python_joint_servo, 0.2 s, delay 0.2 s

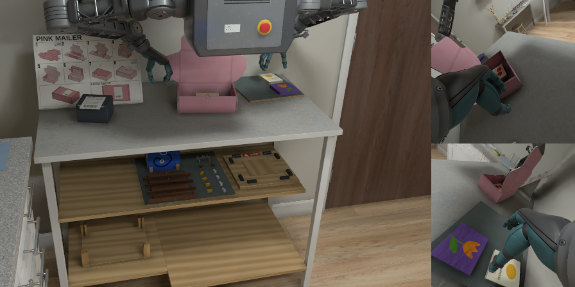R joints 76 64 -104 82 129 -61 -98, 477 -351 1003, 0 0 -100, -12 99 0, 93, tips 15 -7 125, 21 101 126, 4 101 125, -12 101 121. L joints 54 74 -83 123 100 -50 -64, 336 206 1025, 1 0 -100, 16 99 0, 32, tips 15 -23 124, 21 -71 125, 4 -70 125, -13 -71 122. Torso joints 693. Base. Camera -1503 495 1732, 85 -25 -47, -26 -96 4
right.servo_j([1.323, 1.125, -1.809, 1.440, 2.251, -1.072, -1.702])
right.gripper.move(0.093)
right.move_thumb(0.015, -0.007, 0.125)
right.move_index(0.021, 0.101, 0.126)
right.move_middle(0.004, 0.101, 0.125)
right.move_ring(-0.012, 0.101, 0.121)
left.servo_j([0.935, 1.287, -1.448, 2.140, 1.748, -0.875, -1.125])
left.gripper.move(0.032)
left.move_thumb(0.015, -0.023, 0.124)
left.move_index(0.021, -0.071, 0.125)
left.move_middle(0.004, -0.070, 0.125)
left.move_ring(-0.013, -0.071, 0.122)
torso.move(0.693)
base.move(0.000, 0.000, 0.000)

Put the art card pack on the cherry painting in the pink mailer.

right.servo_j([1.314, 0.908, -1.788, 1.050, 2.327, -1.236, -1.862])
left.servo_j([0.934, 1.287, -1.449, 2.141, 1.749, -0.874, -1.126])
left.gripper.move(0.033)
left.move_ring(-0.013, -0.072, 0.122)
